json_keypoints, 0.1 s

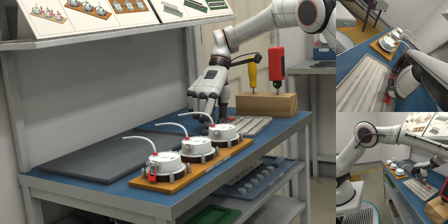R 659 -43 9, 0 4 -100, -24 97 4, 11, tips 24 44 154, 25 90 157, 9 61 105, -14 57 94, -30 55 85. Base. Camera -223 966 372, 72 -66 -22, -69 -72 -9
{"arm": {"points": [658.8, -48.5, 128.7, 662.8, -58.1, 8.2, 655.5, -28.5, 9.5], "thumb": [24.3, 43.8, 154.4], "index": [24.8, 89.8, 156.6], "middle": [8.7, 61.4, 105.3], "ring": [-14.2, 57.2, 93.8], "little": [-30.2, 55.4, 84.6]}, "base": [0.0, 0.0, 0.000]}

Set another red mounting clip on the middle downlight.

{"arm": {"points": [659.4, -48.5, 128.2, 662.8, -55.2, 7.8, 656.7, -30.8, 8.9], "thumb": [24.3, 47.3, 154.5], "index": [24.7, 85.2, 156.9], "middle": [8.8, 61.7, 105.1], "ring": [-14.6, 56.7, 93.3], "little": [-29.8, 55.4, 84.5]}, "base": [-0.1, 0.1, 0.000]}
